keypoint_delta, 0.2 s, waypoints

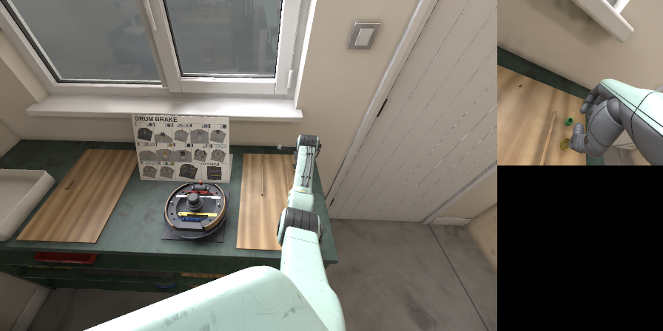R 236 757 700, 0 100 0, 35 0 94, 13, tips 22 34 128, 23 79 131, 8 53 89, -13 49 80. Base. Head 70 48. Camera 804, 0 74 67, 100 0 0

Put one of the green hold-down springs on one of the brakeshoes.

R496510501498501497501501506t500500500i500499500m500500500r500500500 B501500500
